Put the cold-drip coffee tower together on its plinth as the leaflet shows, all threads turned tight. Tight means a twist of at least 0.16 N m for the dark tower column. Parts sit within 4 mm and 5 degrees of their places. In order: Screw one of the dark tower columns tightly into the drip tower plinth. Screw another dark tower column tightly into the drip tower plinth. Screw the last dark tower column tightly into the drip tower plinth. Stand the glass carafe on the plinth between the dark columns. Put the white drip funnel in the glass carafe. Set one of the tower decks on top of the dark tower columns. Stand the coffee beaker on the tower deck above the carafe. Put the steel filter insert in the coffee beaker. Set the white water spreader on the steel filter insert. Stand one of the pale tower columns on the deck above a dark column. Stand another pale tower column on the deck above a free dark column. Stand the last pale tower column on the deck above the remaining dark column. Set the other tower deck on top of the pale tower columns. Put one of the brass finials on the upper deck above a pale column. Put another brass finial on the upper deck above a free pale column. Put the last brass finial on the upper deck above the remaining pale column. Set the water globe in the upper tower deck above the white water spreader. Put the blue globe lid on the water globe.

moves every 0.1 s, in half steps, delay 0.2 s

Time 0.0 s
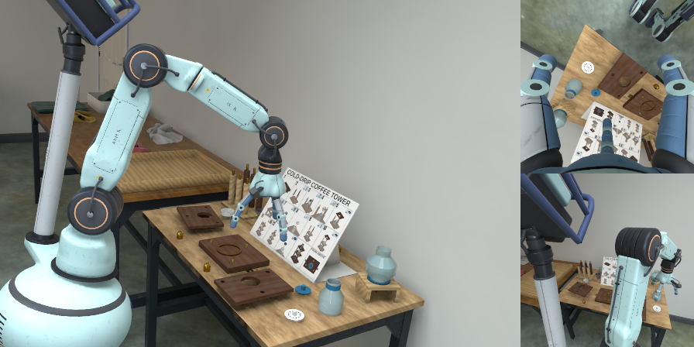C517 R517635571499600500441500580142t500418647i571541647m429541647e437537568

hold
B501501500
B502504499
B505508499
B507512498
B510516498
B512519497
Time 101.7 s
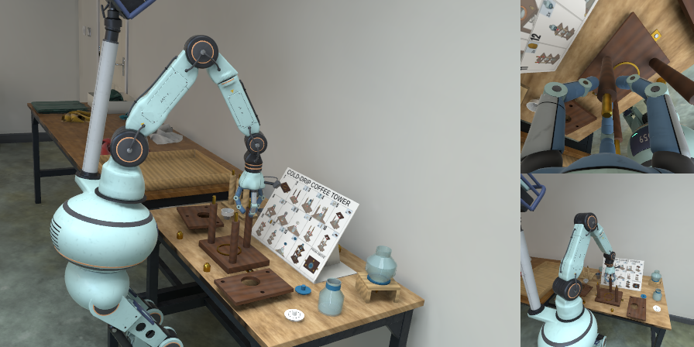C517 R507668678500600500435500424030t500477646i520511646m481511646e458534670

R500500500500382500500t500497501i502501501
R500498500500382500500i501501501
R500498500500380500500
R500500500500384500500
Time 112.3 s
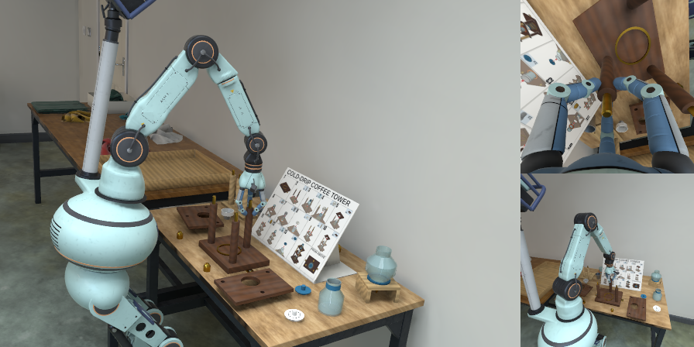C517 R507668678500600500410500544021t500481645i516509646m484509645e458534670

R500498500500620500500
R500498500503620499500m534480471
R500498500503620499500
R500498500500620500500
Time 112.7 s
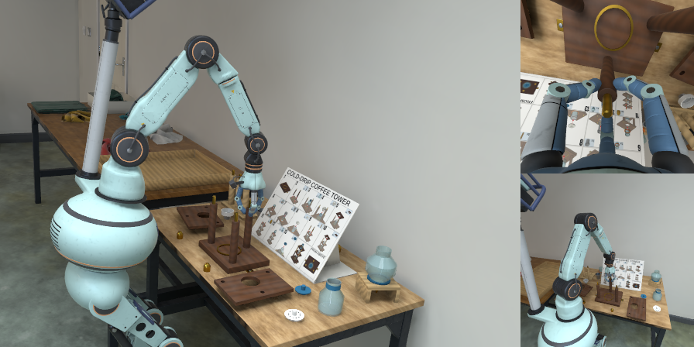C517 R507668678500600500489500599020t500482645i516509646m485509645e458534670

R499498502500620500500
R499498502500620500500
R500498500500618500500
R500498500501618498500
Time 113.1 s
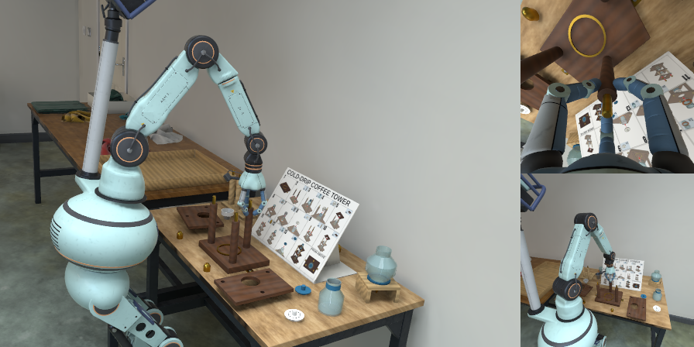C517 R507668678500600500564500577020t500482645i515509646m484508645e458534670

R499498502501618498500
R499498502502618501500
R500498500502618501500
R500498500500618500500
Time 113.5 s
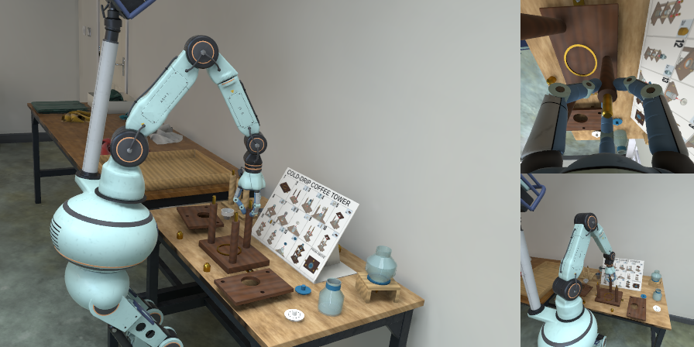C517 R507668678500600500600500498020t500482645i515509646m484509645e458534670

R500498500500618500500
R500498500501618498500
R500498500501620498500
R500498500500618500500
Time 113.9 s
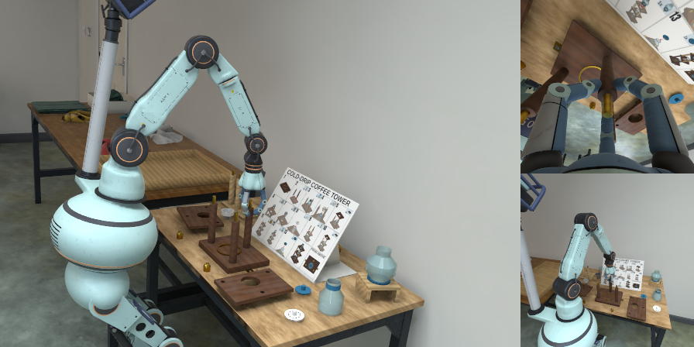C517 R507668678500600500552500415020t500482645i516509646m484509645e458534670

R500498500502620501500
R500498500500620500500
R500498500500620500500
R500498500500618500500
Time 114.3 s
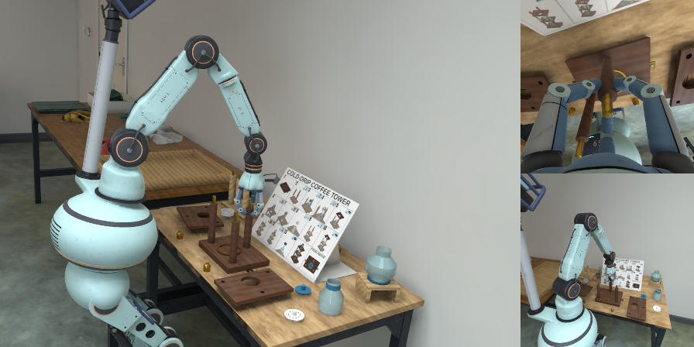C517 R507669678500600500466500406020t500482645i516509646m485509645e458534670

R500498500501610498500i464478467m534481471
R500498500501568498500
R500498500500524500500
Rt500526484i466479471m532482475
